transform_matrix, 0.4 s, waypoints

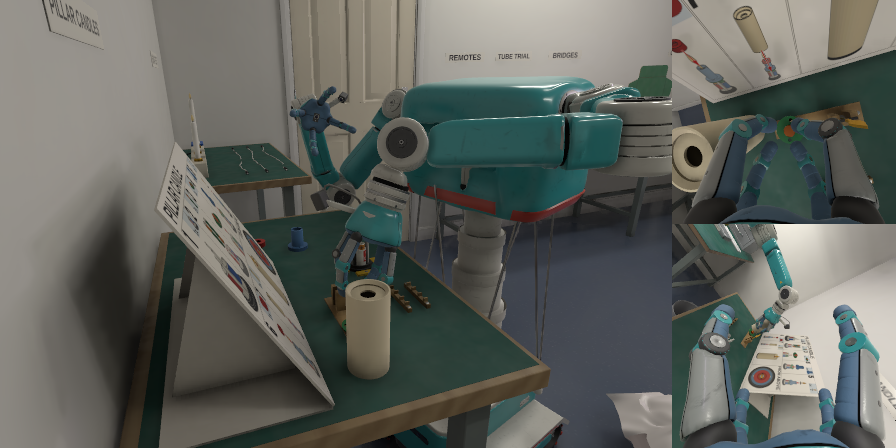R 410 -159 267, 35 93 -7, 90 -32 31, 126, tips 0 -73 123, 72 0 123, 0 72 123, -72 0 123. L 621 224 76, 40 -4 -92, 18 -98 12, 26, tips 0 20 123, 19 0 123, 0 -19 123, -19 0 123. Camera 941 646 366, -54 -77 -34, -82 58 -3
right matrix: -0.265 0.898 0.353 0.410 0.172 -0.316 0.933 -0.159 0.949 0.308 -0.071 0.267; gripper: 0.126; thumb: 0.000 -0.073 0.123; index: 0.072 0.000 0.123; middle: 0.000 0.072 0.123; ring: -0.072 0.000 0.123
left matrix: 0.900 0.180 0.397 0.621 0.214 -0.976 -0.042 0.224 0.380 0.123 -0.917 0.076; gripper: 0.026; thumb: 0.000 0.020 0.123; index: 0.019 0.000 0.123; middle: 0.000 -0.019 0.123; ring: -0.019 0.000 0.123

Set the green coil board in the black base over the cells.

right matrix: -0.266 0.897 0.353 0.409 0.172 -0.316 0.933 -0.159 0.948 0.309 -0.070 0.267
left matrix: 0.980 0.197 0.009 0.621 0.197 -0.980 0.039 0.226 0.017 -0.036 -0.999 0.031; index: 0.019 0.000 0.124; middle: 0.000 -0.020 0.123
